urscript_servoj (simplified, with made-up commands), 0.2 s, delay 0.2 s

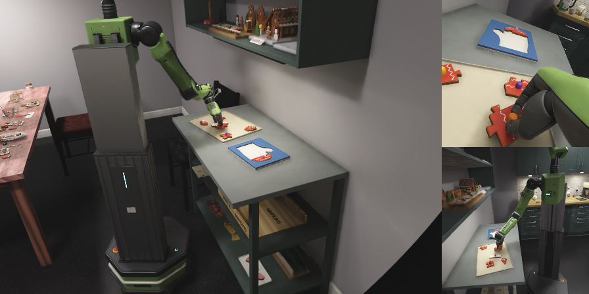R joints 6 26 69 -106 159, 317 -463 52, 8 -24 -97, -96 -27 -1, 4, tips 15 34 124, 15 61 125, 7 44 70, -10 41 62. Torso joints 931. Base. Camera -1535 -590 835, 89 6 -45, 5 -100 -5
servoj([0.1094, 0.4552, 1.2129, -1.8546, 2.7749])
rq_move(245)
set_thumb([0.015, 0.034, 0.124])
set_index([0.015, 0.061, 0.125])
set_middle([0.007, 0.044, 0.070])
set_ring([-0.010, 0.041, 0.062])
set_torso([0.931])
set_base([0.000, 0.000, 0.0000])

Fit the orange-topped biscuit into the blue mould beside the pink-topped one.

servoj([0.0924, 0.4774, 1.3141, -1.9483, 2.7736])
rq_move(254)
set_thumb([0.015, 0.037, 0.124])
set_index([0.015, 0.059, 0.124])
set_middle([0.006, 0.044, 0.070])
set_ring([-0.010, 0.040, 0.063])
set_base([0.000, 0.000, -0.0003])
